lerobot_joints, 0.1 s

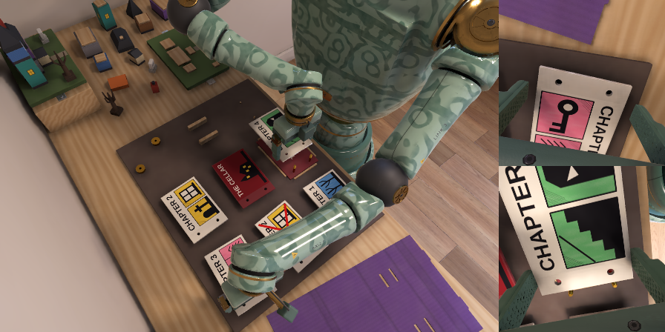R joints 90 2 -109 112 102 -90 56, 297 41 72, 0 0 -100, -99 11 0, 99. L joints 60 9 -22 50 66 -122 -47, 617 237 51, 0 -1 -100, 99 -16 0, 110. Torso joints 314. Base. Camera 717 342 823, -34 -38 -86, -74 67 0
{"right_j1.pos": 89.7, "right_j2.pos": 2.2, "right_j3.pos": -108.6, "right_j4.pos": 111.7, "right_j5.pos": 101.5, "right_j6.pos": -90.2, "right_j7.pos": 55.6, "right_grip.pos": 90, "left_j1.pos": 60.1, "left_j2.pos": 9.2, "left_j3.pos": -21.9, "left_j4.pos": 50.3, "left_j5.pos": 65.6, "left_j6.pos": -121.9, "left_j7.pos": -46.8, "left_grip.pos": 100, "t1.pos": 314.0, "forward.pos": 0.0, "left.pos": 0.0, "turn_left.pos": 0.0}

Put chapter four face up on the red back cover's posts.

{"right_j1.pos": 89.1, "right_j2.pos": -1.4, "right_j3.pos": -108.6, "right_j4.pos": 107.9, "right_j5.pos": 102.0, "right_j6.pos": -90.5, "right_j7.pos": 55.1, "right_grip.pos": 86, "left_j1.pos": 59.8, "left_j2.pos": 9.2, "left_j3.pos": -22.7, "left_j4.pos": 48.6, "left_j5.pos": 64.2, "left_j6.pos": -118.8, "left_j7.pos": -48.6, "left_grip.pos": 100, "t1.pos": 314.0, "forward.pos": 0.1, "left.pos": 0.1, "turn_left.pos": 0.0}
